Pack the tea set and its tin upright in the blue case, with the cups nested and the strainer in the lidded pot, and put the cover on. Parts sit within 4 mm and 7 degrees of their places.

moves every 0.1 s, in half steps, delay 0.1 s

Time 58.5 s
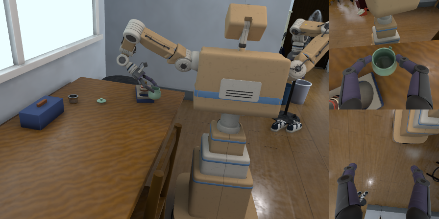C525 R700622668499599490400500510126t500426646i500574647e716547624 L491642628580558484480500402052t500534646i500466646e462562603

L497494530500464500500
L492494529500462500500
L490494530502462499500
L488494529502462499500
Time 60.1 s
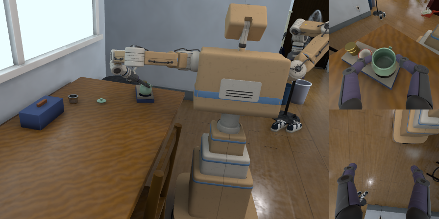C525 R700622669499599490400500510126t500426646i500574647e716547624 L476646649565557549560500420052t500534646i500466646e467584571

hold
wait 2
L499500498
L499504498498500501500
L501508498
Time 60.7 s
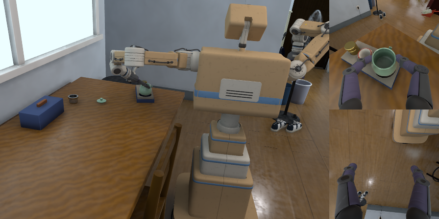C525 R700622668499600490400500510126t500426646i500574647e716547624 L476647649565558549560500420052t500534646i500466646e466584571

L501510498
L502512499
L502516499
L501518498
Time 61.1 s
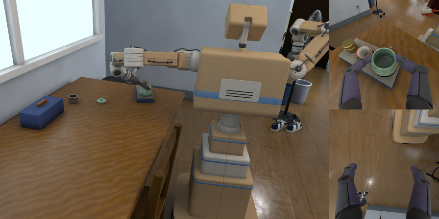C525 R700622668499600490400500510126t500426646i500574647e716547624 L476650649565558549560500420052t500534646i500466646e466585572

L501516498
L501514498
L501512498
hold
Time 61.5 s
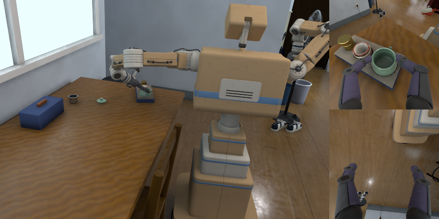C525 R700622668499600490400500510126t500426646i500574647e716547624 L476654649565558549560500420052t500534646i500466646e465587573

hold
L501500498t500482496i500526493
Lt500494499i500509499
Lt500501500i500499500
Lt500503500i500497500
Lt500505500i500496500
Lt500506500i500495500
hold
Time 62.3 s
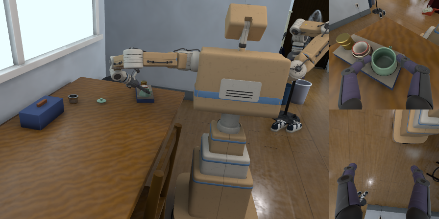C525 R700622668499599490400500510126t500426646i500574647e716547624 L476655648565558549560500420061t500539646i500461646e465587573

Lt500502500i500498500
hold
Li500501500
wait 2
L498472499502500501500t500506500i500493500
L493448496504504505500i500493500
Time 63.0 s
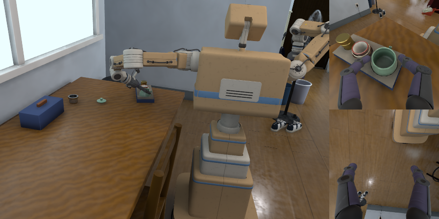C525 R700622668499600490400500510126t500426646i500574647e716547624 L476654648565558549560500420066t500542646i500459646e465586572

L476446490508512519500
L457454488515522531500
L443466486520532538500
L437474483519538542500
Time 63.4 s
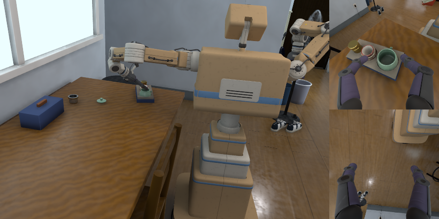C525 R700622668499600490400500510126t500426646i500574647e716547624 L469644647560565546549516414078t500547646i500453646e466574575

L436480482520540544500
L440486482518540545500
L443488484517542543500
L443490484515546542500
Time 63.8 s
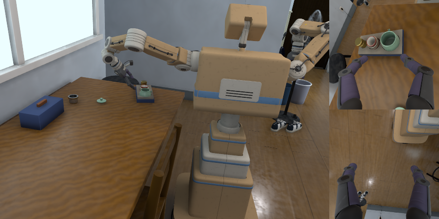C525 R700622668499600490400500510126t500426646i500574647e716547624 L455641643550578539512539409078t500547646i500453646e467562584

L447492484512546540500
L448494486510548541500
L450494486510548539500
L450494486507550538500
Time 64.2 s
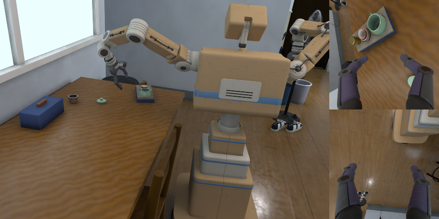C525 R700622668499600490400500510126t500426646i500574647e716547624 L442640640537588531467543416078t500547646i500453646e468555593

L452496485505550536500
L452496485502552535500
L452496485502554535500
L452496487500554534500
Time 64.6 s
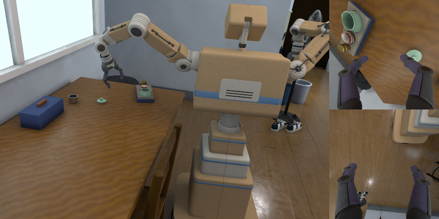C525 R700622668499600490400500510126t500426646i500574647e716547624 L431640637524595521428532438078t500547646i500453646e469551601

L452496485497554532500
L454496485494554529500
L452496485492556528500
L452498487492556528500
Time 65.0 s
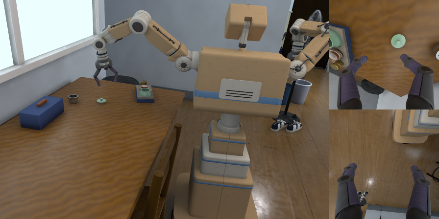C525 R700622668499600490400500510126t500426646i500574647e716547624 L420640634509599511404511474078t500547646i500453646e470549609

L452498487489556526500
L450498486486556523500
L447498484484556522500
L449500484484554522500
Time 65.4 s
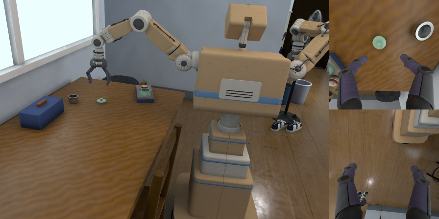C525 R700622668499600490400500510126t500426646i500574647e716547624 L408640631494600501402494516078t500547646i500453646e470550617

L447500484481554520500
L445500485479554519500
L441502484474556518500
L439504483474554516500
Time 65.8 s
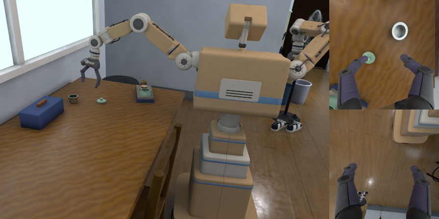C525 R700622668499600490400500510126t500426646i500574647e716547624 L395641628478597492418486556078t500547646i500453646e468555624

L436510482472550512500
L440514482474546512500
L450516486478536511500
L463518488483526507500
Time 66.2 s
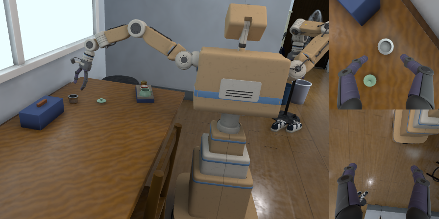C525 R699622668499600490400500510126t500426646i500574647e716547624 L381644624465592483446495584078t500547646i500453646e464565629

L479524492491516505500
L493524496497506503500
L499514498
L501502498
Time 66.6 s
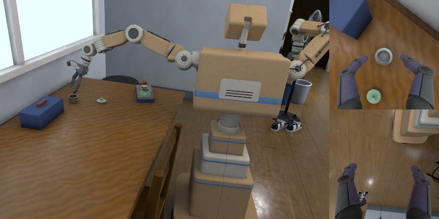C525 R700622668499600490400500510126t500426646i500574647e716547624 L377650623461590481455500589078t500547646i500453646e462570630

L503498497500500500500
L503496497
L501498498t500494500i500505500
L501510498
L503524495i500505500
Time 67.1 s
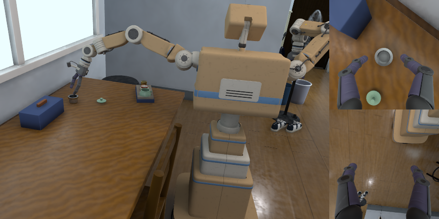C525 R700622668499600490400500510126t500426646i500574647e716547624 L377650623461590480455500589074t500545646i500455646e462570630

L503532495t500495500i500505500
L503532497t500496500i500505500
L501526498t500495500i500505500
L501520498t500495500i500505500
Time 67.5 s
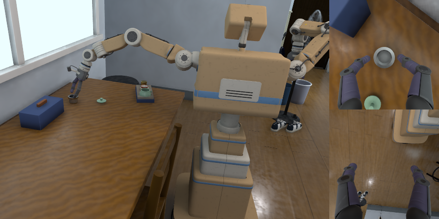C525 R700622668499600490400500510126t500426646i500574647e716547624 L377658623461590480455500589062t500539646i500460646e460575630

L501508498t500496500i500505500
Lt500495500i500505500
Lt500500501i500501500
Lt500496499i500507499
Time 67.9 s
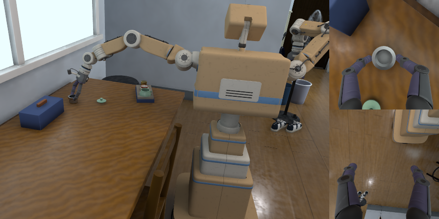C525 R700622668499600490400500510126t500426646i500574647e716547624 L377660622461590480455500589054t500535646i500464647e460576630

Lt500490498i500515497
L502498499t500486497i500520496
hold
Lt500486497i500521496
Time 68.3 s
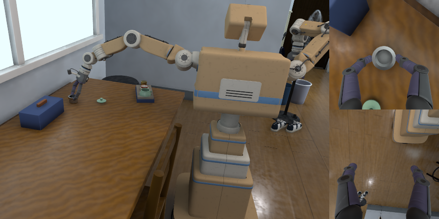C525 R700622668499600490400500510126t500426646i500574647e716547624 L377660623461590480455500589051t500533646i500466646e460576630

L501494498t500486497
L504478499
L508460500500498500500
L521442506500488500500
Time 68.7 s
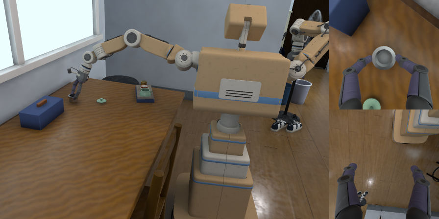C525 R699622668499599490400500510126t500426646i500574647e716547624 L377656623461590480454500589051t500533646i500466646e461573630

L537436512500480500500
L554438519500472500500
L563448523499466498500
L567460522499464498500
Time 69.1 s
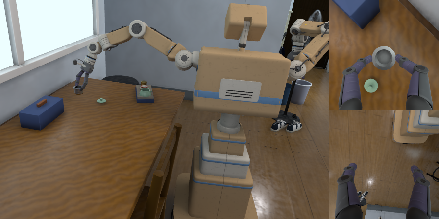C525 R700622669499600490400500510126t500426646i500574647e716547624 L388644627466590473438500578051t500533646i500466646e468561636

L571470522500462500500
L575478521500462500500e541472538
L578482523499462498500e540476536
L581484520499462498500e537476525
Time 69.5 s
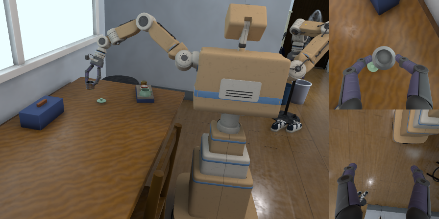C525 R700622668499599490400500510126t500426646i500574647e716547624 L404639632474590465419499558051t500533646i500466646e477553643

L581486520499464498500
L583488519499464498500
L583490519499462498500
L587490520499462498500e517478495
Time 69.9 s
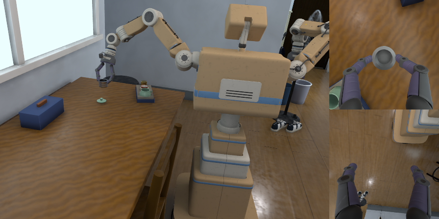C525 R700622668499600490400500510126t500426646i500574647e716547624 L422637636485590459406500533051t500533646i500466646e485547646

L585490520499464498500e504480480
L587490520499462498500e499484475
L587492518499462498500e493492475
L589492519499462498500e485496471
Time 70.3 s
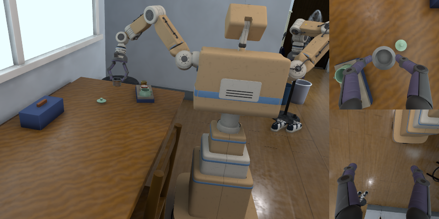C525 R700622668499599490400500510126t500426646i500574647e716547624 L441636641497590456400500507051t500533646i500466646e485543640

L589492519499462498500e478502469
L589492519499462498500e474508470
L587496518499464498500e480508477
L585498518499464498500
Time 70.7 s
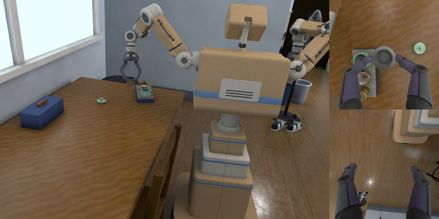C525 R700622668499599490400500510126t500426646i500574647e716547624 L460634645508590457402499479051t500533646i500466646e481543633

L576500517499466498500
L565506514501470498500
L551514510501478498500
L535522506501484498500
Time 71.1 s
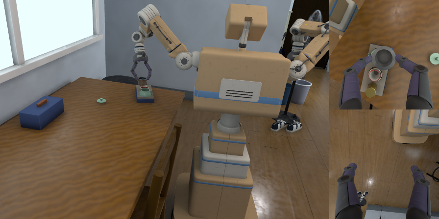C525 R700622668499599490400500510126t500426646i500574647e716547624 L474636649517590460409499459051t500533646i500466646e477545629

L522526504502490499500
L511526501
L504522499
L501512498
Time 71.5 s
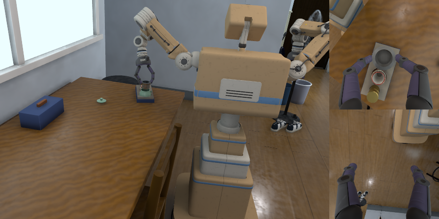C525 R700622668499600490400500510126t500426646i500574647e716547624 L477642649519590461411500455051t500533646i500466646e473549629

hold
L499496498500500500500
hold
L501498498
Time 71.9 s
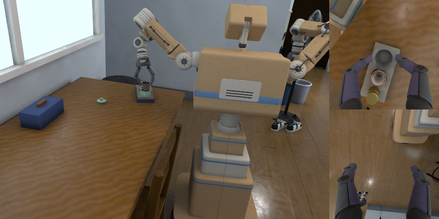C525 R700622668499600490400500510126t500426646i500574647e716547624 L477643649519590461411500455051t500533646i500466646e473549629

L501498498
L500500500
L498502501
L498506501
L500510500
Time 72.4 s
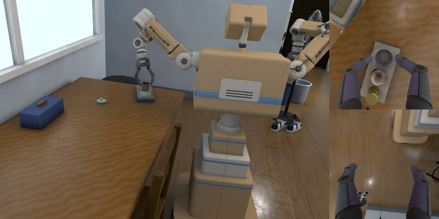C525 R700622668499600490400500510126t500426646i500574647e716547624 L477644650519590461411500455051t500533646i500466646e473550630

L499516498
L501518498
L501520498
L501518498
